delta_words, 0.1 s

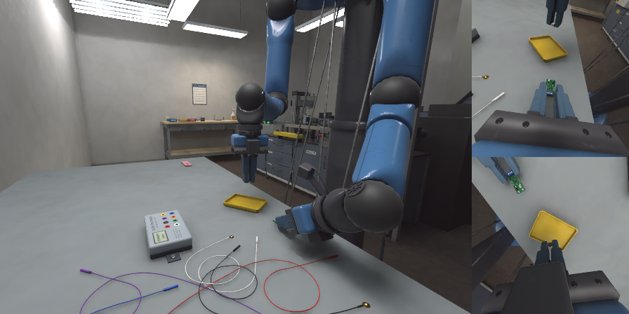R 37 187 615, -1 100 1, -98 0 -20, 9. L 119 252 482, -38 52 77, 90 0 44, 19. Base. Camera 271, 0 20 98, 100 -1 0

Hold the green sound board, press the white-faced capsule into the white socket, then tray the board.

R right 26 near 46 ccw 11 close 8 L down 1 away 1 tipaway 0 close 19 B500500500
